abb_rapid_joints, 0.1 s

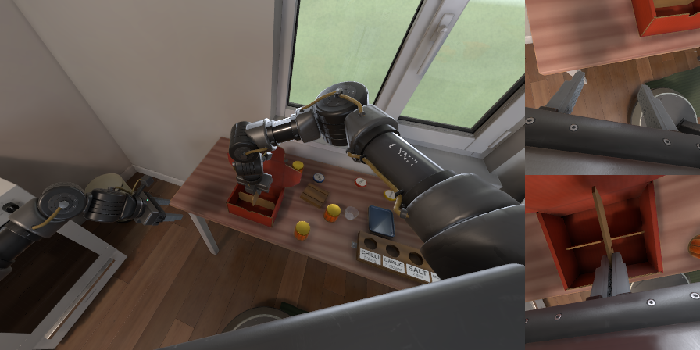R joints 88 2 -115 82 -71 -12 23, 559 -80 150, 21 -14 -97, -53 -85 1, 2. L joints 42 48 -51 105 -61 -19 -113, 531 227 156, 33 -48 -82, -82 -57 0, 74. Torso joints 850. Base. Camera 126 -14 762, 63 -12 -77, -19 -98 0
T_ROB_R: MoveAbsJ [87.5,2.1,-114.7,81.9,-71.1,-12.4,22.9], vmax, fine, tool0;
T_ROB_R: g_MoveTo 2.2;
T_ROB_L: MoveAbsJ [42.3,47.5,-51.0,104.6,-60.8,-19.5,-112.5], vmax, fine, tool0;
T_ROB_L: g_MoveTo 74.0;
Set_torso [850.0];
Set_base [0.0,0.0,0.0];

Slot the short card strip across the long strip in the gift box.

T_ROB_R: MoveAbsJ [85.5,-0.5,-115.8,74.9,-68.8,-11.9,19.1], vmax, fine, tool0;
T_ROB_R: g_MoveTo 0.2;
T_ROB_L: MoveAbsJ [42.3,47.5,-51.0,104.7,-60.8,-19.6,-112.4], vmax, fine, tool0;
